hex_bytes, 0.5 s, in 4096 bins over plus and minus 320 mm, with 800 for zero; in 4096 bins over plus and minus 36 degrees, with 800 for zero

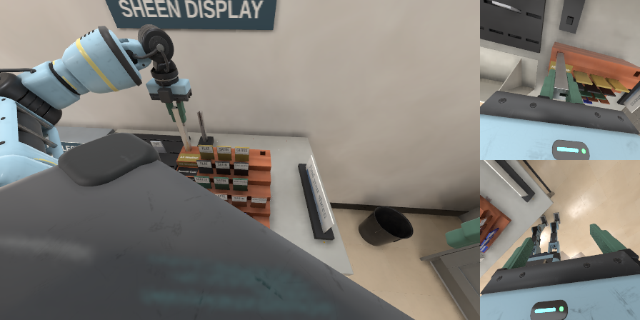R 361 243 40, 0 100 0, 84 0 -54, 110. L -207 303 475, -1 100 0, 100 1 -7, 20. Base. Head 33 47. Camera 587, 0 73 68, 100 0 0

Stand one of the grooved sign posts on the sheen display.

800800800800800800000800801851800800800FF7800800800800800
